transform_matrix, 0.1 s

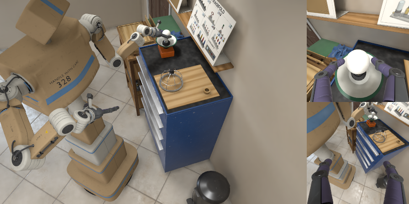R 316 -72 341, -24 73 -64, 94 34 4, 126, tips 0 -74 146, 0 74 147. L 237 754 173, 30 79 -54, 94 -35 0, 66, tips 0 42 146, 0 -41 147. Base. Camera 862 -518 1227, -31 52 -79, 88 48 -3
right matrix: -0.242 0.940 -0.240 0.316 0.590 0.339 0.733 -0.072 0.770 0.036 -0.637 0.341; gripper: 0.126; thumb: 0.000 -0.074 0.146; index: 0.000 0.074 0.147
left matrix: 0.186 0.936 0.300 0.237 0.502 -0.353 0.789 0.754 0.845 0.004 -0.535 0.173; gripper: 0.066; thumb: 0.000 0.042 0.146; index: 0.000 -0.041 0.147
base: 0.000 0.000 0.000

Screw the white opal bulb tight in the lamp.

right matrix: -0.243 0.940 -0.240 0.316 0.591 0.339 0.732 -0.073 0.770 0.036 -0.637 0.341
left matrix: 0.209 0.936 0.284 0.237 0.553 -0.353 0.755 0.754 0.807 -0.001 -0.591 0.174; gripper: 0.070; thumb: 0.000 0.044 0.146; index: 0.000 -0.043 0.147
